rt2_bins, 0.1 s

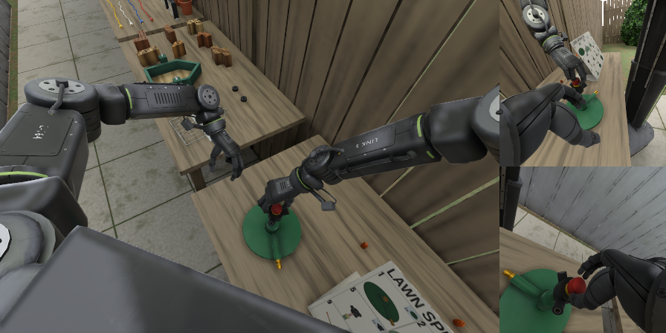R 383 42 188, 1 2 -100, -45 89 1, 35, tips 13 15 104, 20 64 105, 6 63 105, -8 34 54, -18 33 48. L 420 210 225, -51 4 -86, 8 100 0, 53, tips 13 -6 105, 20 -72 105, 5 -72 105, -8 -34 55, -18 -33 50. Base. Camera 122 26 769, 52 18 -83, 33 -94 0

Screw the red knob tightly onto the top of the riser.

0 128 127 128 128 128 167 146 128 128 128 128 127 128 128 126 128 128 128 129 128 128 129 128 128 128 128 128 128 86 128 128 128 128 128 128 128 128 128 128 128 128 128 128 128 128 128 128
